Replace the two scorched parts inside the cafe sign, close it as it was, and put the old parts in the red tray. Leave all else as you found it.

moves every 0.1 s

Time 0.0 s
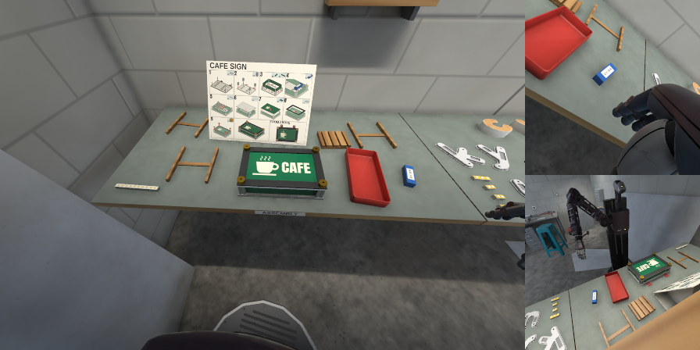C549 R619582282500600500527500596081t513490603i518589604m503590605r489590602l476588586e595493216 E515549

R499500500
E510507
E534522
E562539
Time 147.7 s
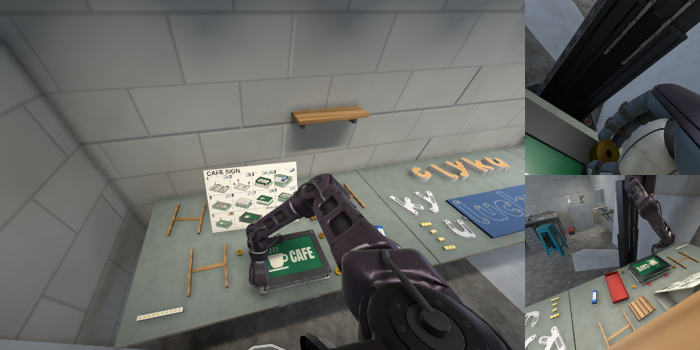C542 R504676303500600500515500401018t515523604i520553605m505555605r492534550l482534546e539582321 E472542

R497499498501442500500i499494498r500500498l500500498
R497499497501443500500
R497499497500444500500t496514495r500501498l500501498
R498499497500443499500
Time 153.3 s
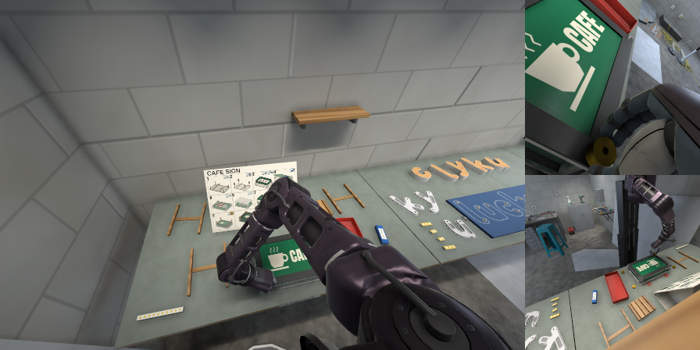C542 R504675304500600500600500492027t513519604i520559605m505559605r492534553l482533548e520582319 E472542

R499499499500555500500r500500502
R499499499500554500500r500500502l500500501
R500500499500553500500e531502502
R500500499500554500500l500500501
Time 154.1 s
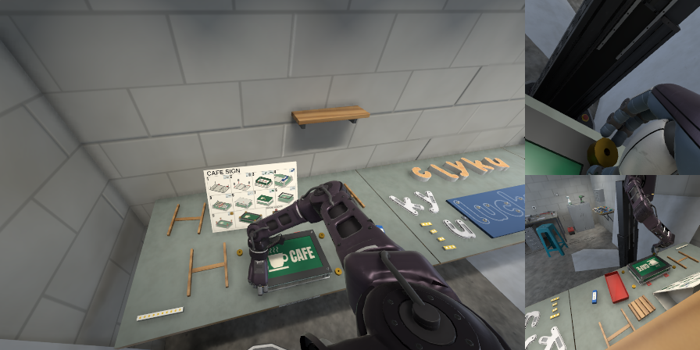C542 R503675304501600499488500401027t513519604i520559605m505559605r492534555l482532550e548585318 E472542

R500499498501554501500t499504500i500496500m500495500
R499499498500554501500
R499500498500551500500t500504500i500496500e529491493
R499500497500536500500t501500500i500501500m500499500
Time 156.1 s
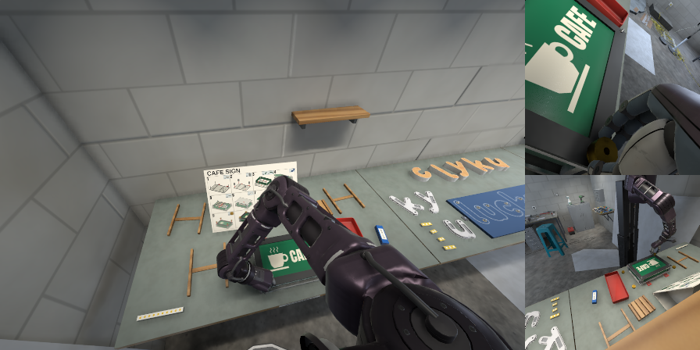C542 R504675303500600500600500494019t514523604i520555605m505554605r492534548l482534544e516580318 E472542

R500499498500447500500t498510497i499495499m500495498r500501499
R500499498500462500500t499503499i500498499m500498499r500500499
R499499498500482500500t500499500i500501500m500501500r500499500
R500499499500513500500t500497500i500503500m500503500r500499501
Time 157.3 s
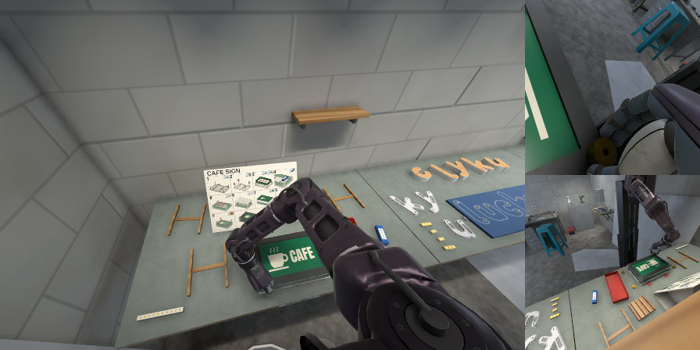C542 R504675303500600500563500423027t513520604i520559605m505559605r492533551l482533546e531584320 E472542

R500500499500554500500r500500502
R500500498501554500500l500500501
R500500498501553500500r500500502l500500501
R499499498500553501500l500500501e541496494
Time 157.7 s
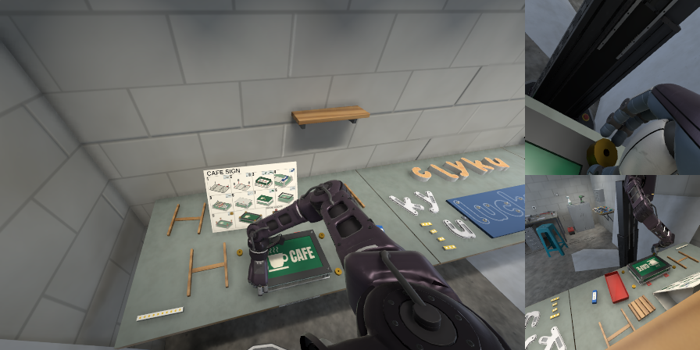C542 R503675304501600500488500401027t513520604i520559605m505559605r492533553l482533548e548585318 E472542

R499500498500553501500t500504500i500496500m500495500r499500502l501500502
R500500498500553500500
R500500498500551500500i500496500m500495500
R500499497501537501500t500498500m501495500
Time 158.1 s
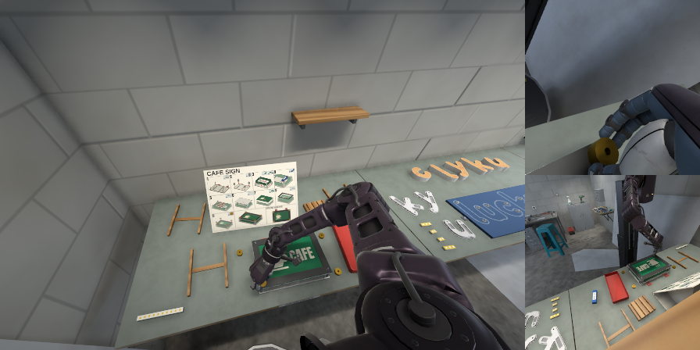C542 R503676304501600499422500437022t513522604i520556605m505556606r491533555l482533550e563583315 E472542

R499499498501520501500t500504499m500496498
R498499498500508501500t501510498i499496499m500493497r500500498l500500498
Rt501515496i499494498m499492496
Rt501510498i499496499m500496498r500500497
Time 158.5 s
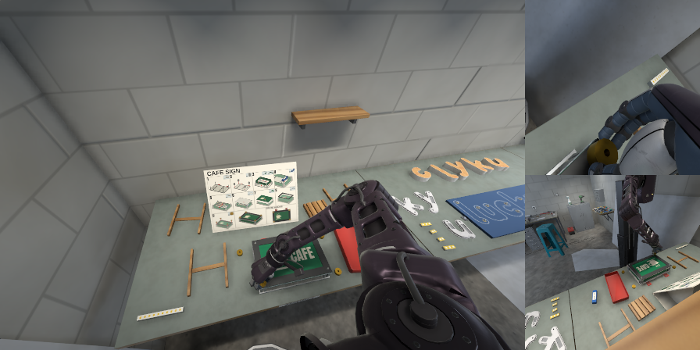C542 R503675304500600500412500453020t513522604i520554605m505555605r491533555l482533549e565581315 E472542

Rl501500498
Rr500500498
Rr500500498l501500498
hold
R499500498t501511498m500495499r500500498l500500498
Rt501511497r500500498
Rt501512497i499496499r500500498l500500498
Rt501514496i499495499m500494498r500501498l500501498
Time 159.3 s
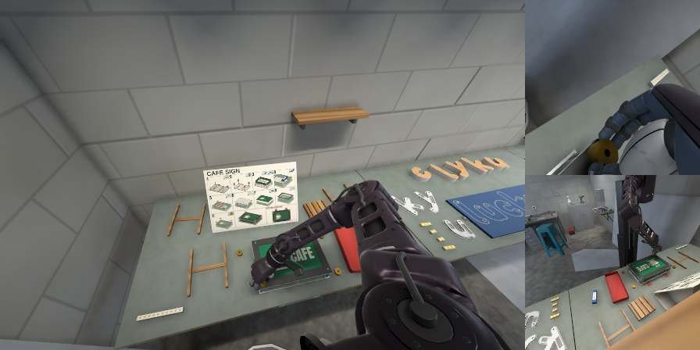C542 R503676303500600500412499453020t513522604i519554605m505555606r492533549l482533544e565581315 E472542

Ri499495498
R499500498500488499500
R499500498501467499500r500501499l500501500
R499500498500451500500
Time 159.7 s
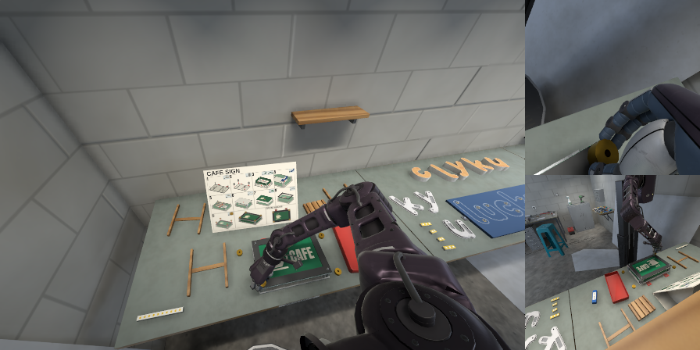C542 R503676303500600500424501435019t513522604i519554604m505555605r492534548l482534543e563583315 E472542

R498500498499446500500
R498500498500445500500
R498499498500445500500
R499500498500445500500t499515495i500496499m500496498r500501499
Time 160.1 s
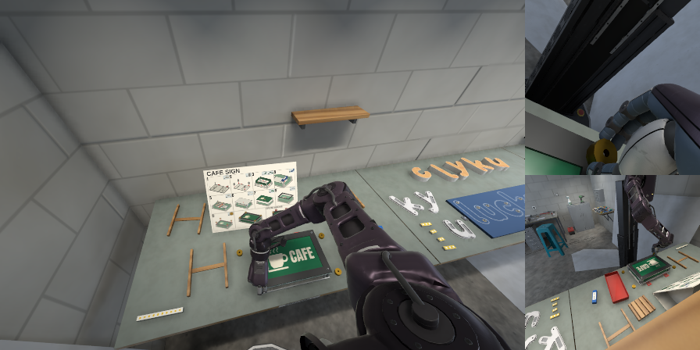C542 R503676303499600500502500400019t514522604i519554604m505554605r492535548l482535543e548585318 E472542

R499500498500445499500e455498505
R499500498500445499500t497515495
R499500498500444500500
R499499498500444500500
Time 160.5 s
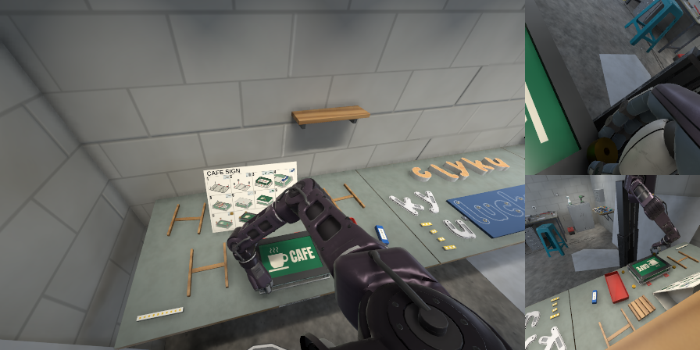C542 R503675303499600499573500432019t514523604i520554605m505554605r492535547l482535543e531584319 E472542

R499500497501445500500
R499500497501445500500
R499500497500445500500
R499500498500445499500e473492496
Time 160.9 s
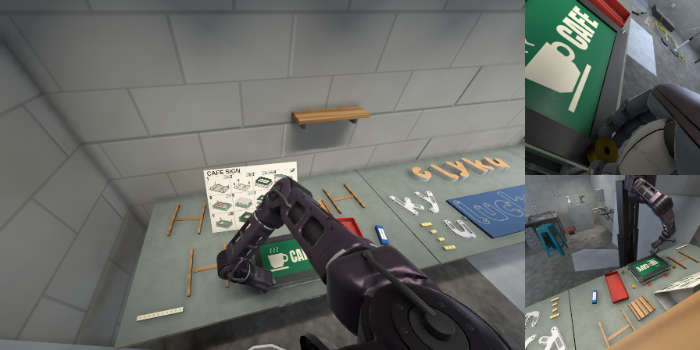C542 R503675303500600500600500504019t513524604i520555605m505555605r492535547l482535543e519582318 E472542

R499500498500445500500t497512496i499494498r500501500
R499500498500453500500t499506498i499497499m500497499
R499500497500471500500t501500500i500499500m500499500r500499500
R500500498500497500500t501497500i500502500m500501500r500499500
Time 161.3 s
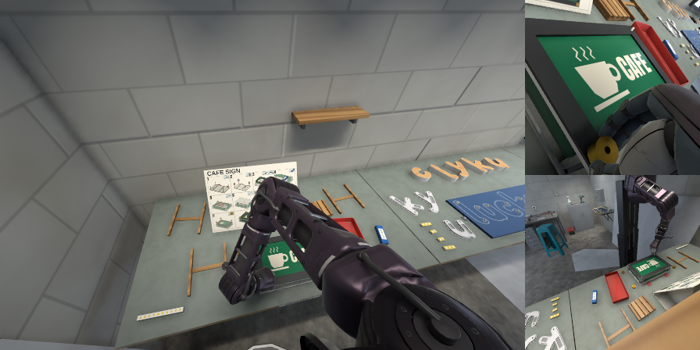C542 R503676304500600500584500555020t513524603i520556605m505556605r492536547l482535543e512580317 E472542

R500500498500527500500m500502500
R499500498501547500500
R499500499501554500500m500501500
R500500499500555500500e522505504
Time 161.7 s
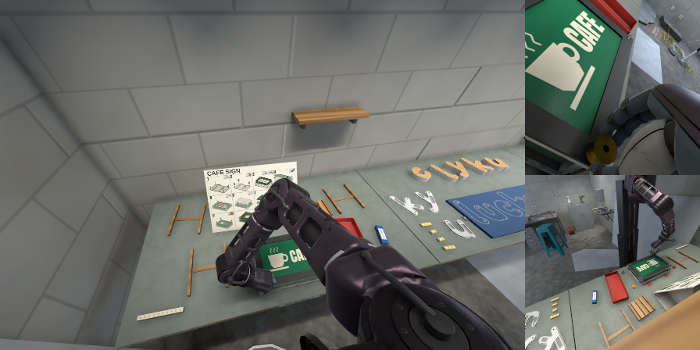C542 R503676303500600500600500492024t514521603i520558605m505558605r492535547l482535543e518582318 E472542

R500499499500554500500
R499499499500554500500
R500500499500554500500t500501500
R500500499500553501500
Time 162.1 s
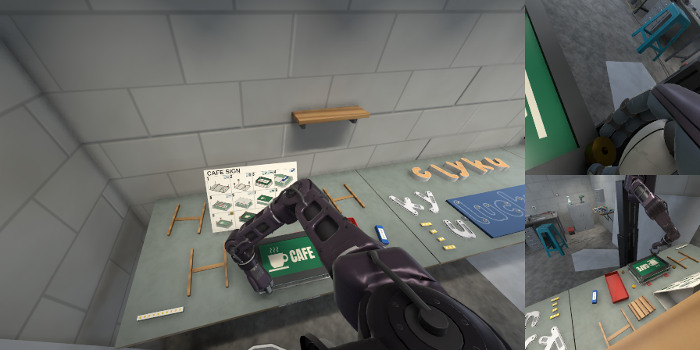C542 R503675303500600500564500423025t513520603i520558605m505558605r492535547l482535543e529584319 E472542

R500500499500553501500
R500500499500554500500
R500500499500554500500
R500499498500554500500t501502500e542497495
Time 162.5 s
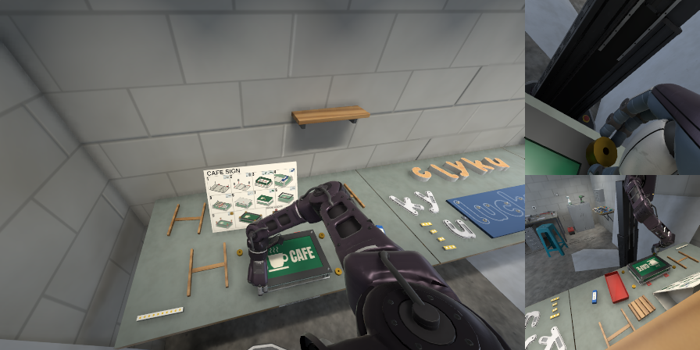C542 R503675303500600500500500400025t513520604i520558605m505558605r492535547l482535543e546585319 E472542

R500500498501553500500
R500500498501554500500t500498501i500497501m500495500r500499508l501498507
R500500497500554501500
R500499497500544501500i500496501m500495500
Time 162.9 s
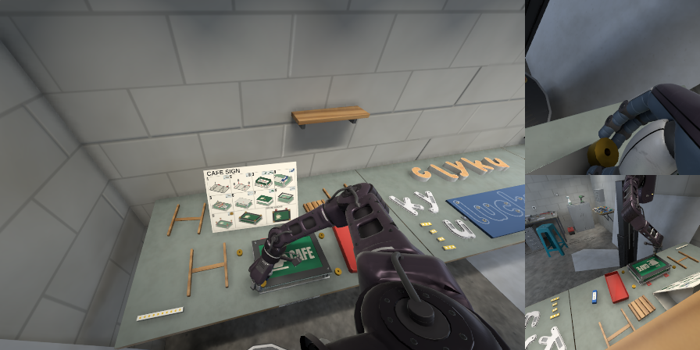C542 R503676304501600499423500436024t513519604i520555606m505555606r492534554l482533549e561584315 E472542

R500499497501528501500i500494500m500499500
R499499498501501501500i500493499m500499499
R499500499500472500500i500492499
R499500499500452500500t500504500i499497499m500496499
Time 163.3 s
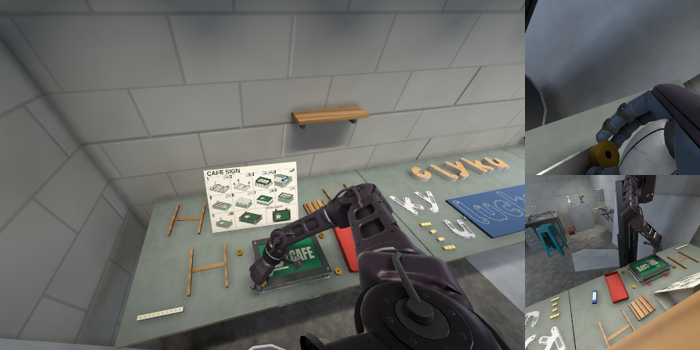C542 R503676303500600500425500434023t513518605i521551606m506555605r492534555l482533550e563584315 E472542

R499499499500446500500t500509498i498495498m500494498r500500499l500500499
R499499500500445500500t501515496i498493497m499493497r500500497l500500498
R499499500500445500500t501516496i498491497m499493497
R499499500500444500500t500515496i498490497m500493498l501500498e454499508
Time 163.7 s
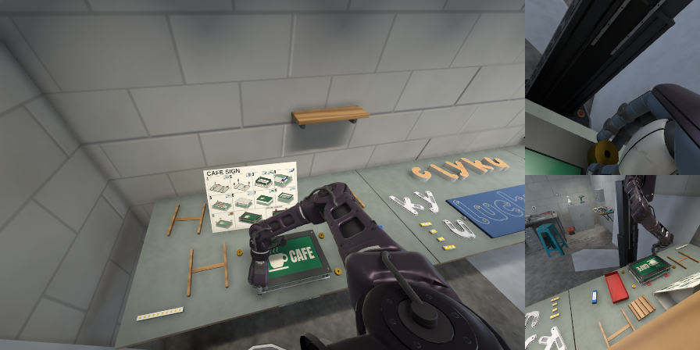C542 R503676303500600500493500400019t514521604i520551606m505553605r492534553l482533548e548586318 E472542

R498499499500443500500r500500498l501500498
R498499499500444500500r500500498
R498499499501444500500t498515496r500500498l500500498
R498499499501444500500
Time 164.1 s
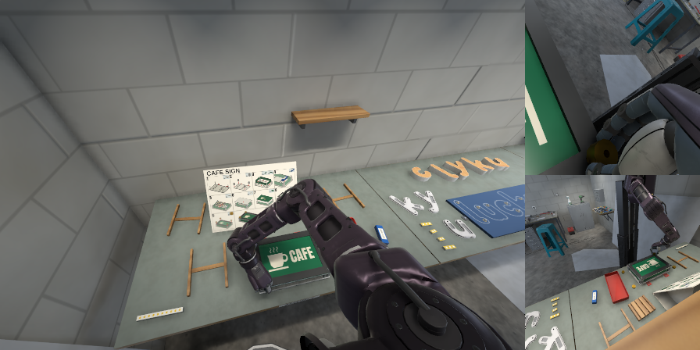C542 R504675303499600500574500432019t514521604i520551606m506552605r492534550l483533546e531585319 E472542

R497499499501444500500m499493497r500500498l500500498e462492498
R497499498500444500500e459486498
R497499498500444500500
R497499498500444500500t497514496r499501498l500501499
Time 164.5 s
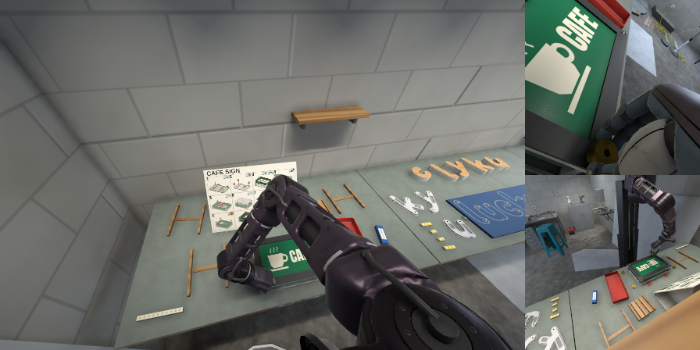C542 R504675304500600500600500505018t514522604i520552606m505553605r492534549l482533545e517580318 E472542

R497499497500443500500
R497499497500453500500t499507498i499494498m500496498r500500499
R498499496500470500500t501500500i500499500m500499500r501499501l500499501e494500498
R498499496500485500500t501497500i500502500m500501500e501503499
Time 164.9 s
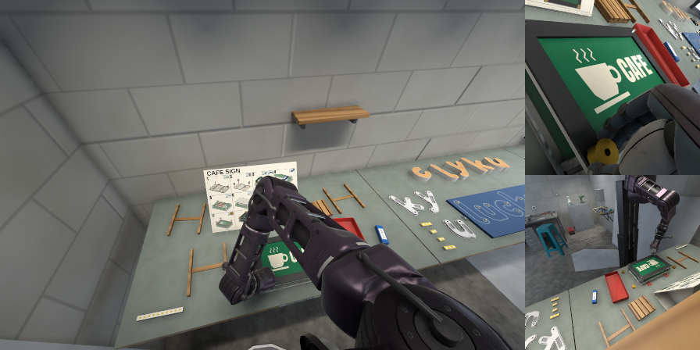C542 R504675304500600500582500558021t514521604i521554607m505555606r492534548l482533544e510579317 E472542

Rt501495500i499503500m500503500r500500501e501501500
Rt500495500i499503499m500503499
R499500498500499500500t500499500
Rt500501500
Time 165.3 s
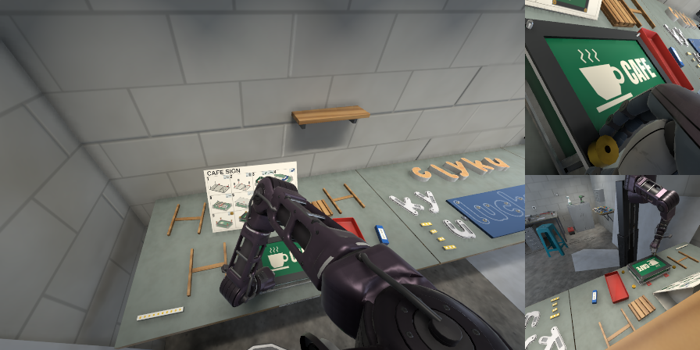C542 R503675303500600500580500560028t514517604i520558606m505558605r492534549l482533545e511579317 E472542

R500499499500511500500t500502500
R500499499500533500500i500499500
R500500499500548500500
R499500499500553500500
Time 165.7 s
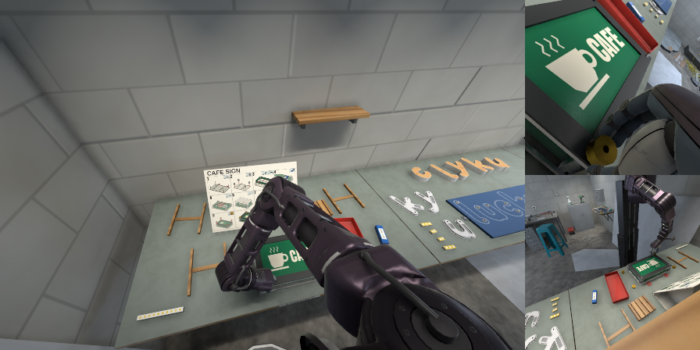C542 R503675303500600500599500514027t514519604i520558606m505558605r492534549l482533545e515581318 E472542

R499500499500554500500
R500500499500554500500
R500500499500554500500
R499499499500554500500t499500500i500503500m500501500r500500502l501500501e529503503
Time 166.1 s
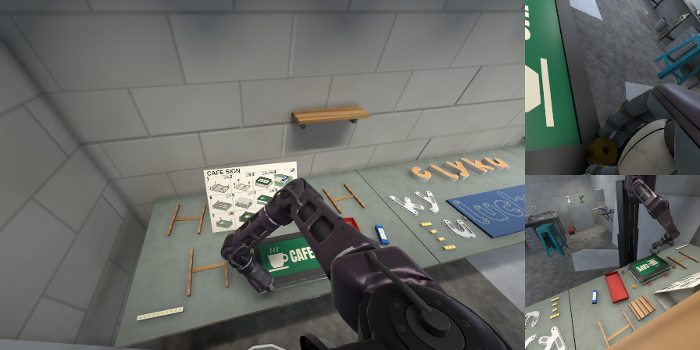C542 R503675303500600500579500439026t514519604i520558606m505558605r492534549l482533545e526584319 E472542

R499499499500553500500r500500503l500500503
R499499499500553500500i500502499
R500500498500553500500t499500500l500499502
R501500499501554500500r500500502l500500501
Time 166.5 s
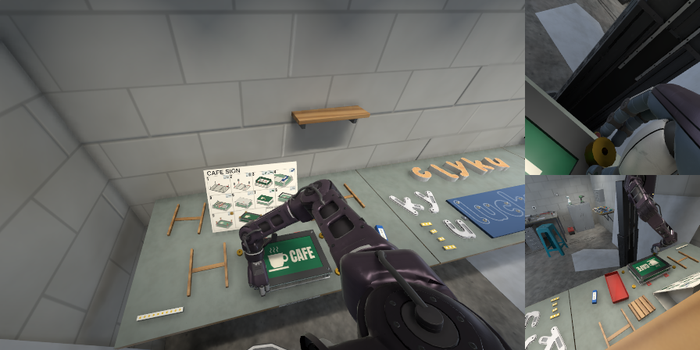C542 R503675303501600500512500401028t513519604i520560605m505559605r492534552l482532548e540585319 E472542

R501500498501554501500i500499500l500500501
R500500498500553501500l500500501
R500500498500553501500t500504500i500496500m500495500r499500503l500500502
R499500498500553500500i500496500e535492492
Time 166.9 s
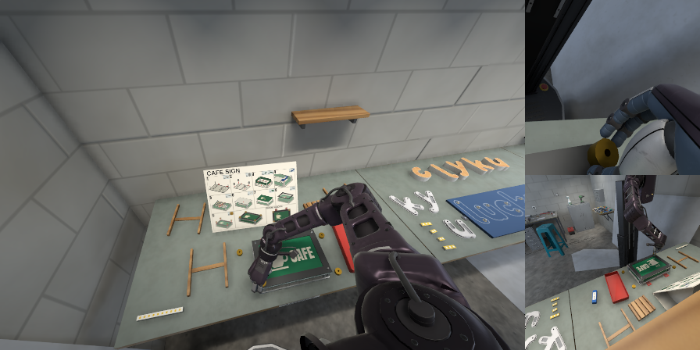C542 R503675304500600500438500422025t513520604i520557605m505557605r492534555l482532549e558584316 E472542

R499499498500544500500i500496500m500495500
R499499498500528501500t500499500i500496500m500495500
R499499498501500501500i500496500m501500500
R499500498501467500500i500495500
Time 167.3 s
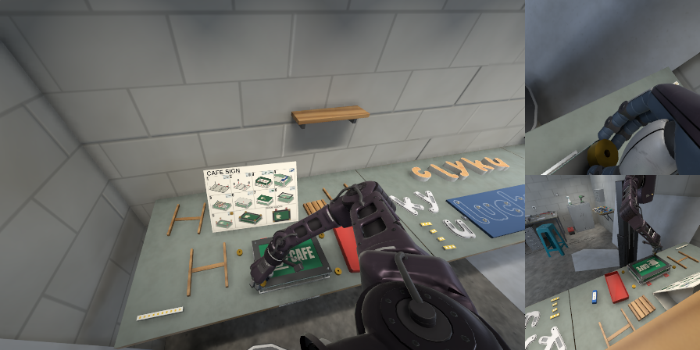C542 R503675304500600500422500438023t513519604i520554605m505555606r491534556l482533550e564582315 E472542

R499500498500447500500t500503500i500499500m500497499
R499499499499440500500t500509499i499497499m500494498r500500499l501500499
R499499499500438500500t501515497i499496498m499492497r500500497l501500498
R499499499500439500500t500516496i499494498m500493497
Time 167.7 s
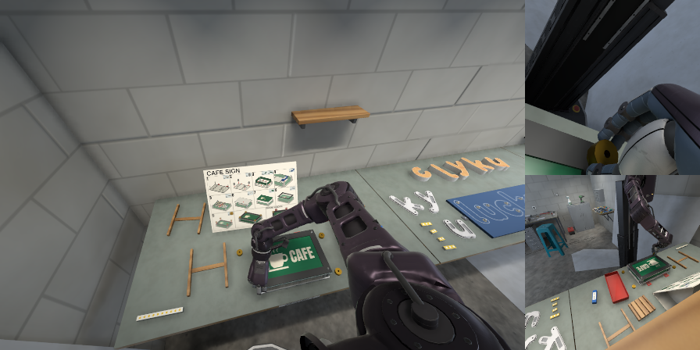C542 R503675303499600500496500400020t514521605i520552605m505553605r491534554l482533549e549585318 E472542

R498499499500439500500t499517495i499493498m500492497l501500498
R498499499501439499500r500500498l501500498e452496503
R498499499501439499500t498516496r500500498
R498499498500438500500t498515496i499492498r500500498l500500498
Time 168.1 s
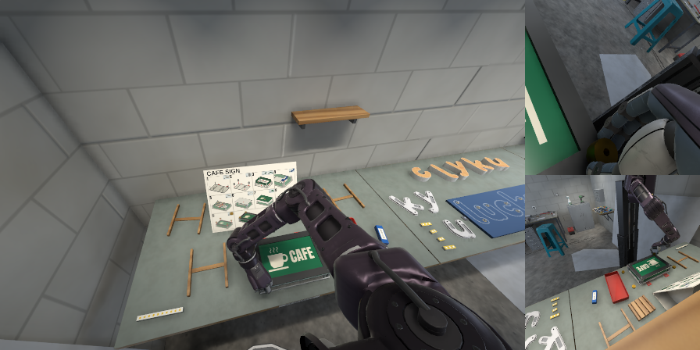C542 R503675303500600500574500433019t515522604i520553605m506553605r491534552l483533547e531585319 E472542

R498499498500438500500e460491498
R498499498501438500500m499491497r500500498l500500498e458485498
R498499498501438500500
R498499498500438500500
